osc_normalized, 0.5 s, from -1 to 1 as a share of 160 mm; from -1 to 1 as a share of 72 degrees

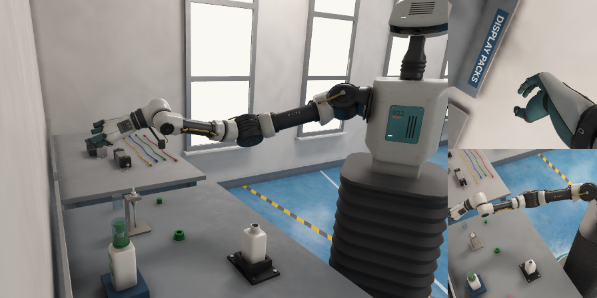R 453 -867 1116, 7 -94 -34, 99 12 -12, 29, tips 15 25 124, 23 69 126, 6 69 125, -10 40 66, -21 39 60. Base. Camera 1128 -61 1375, -86 -44 -28, -46 89 2

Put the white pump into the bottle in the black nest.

[-0.142, 0.254, -0.488, 0.484, -0.073, -0.113, 0.38, 0.000, 0.000, 0.000, 0.000, 0.000, 0.000, 0.000, 0.000, 0.000, 0.000, 0.000, 0.000, 0.000, 0.000, 0.000, 0.000, 0.000, 0.000]
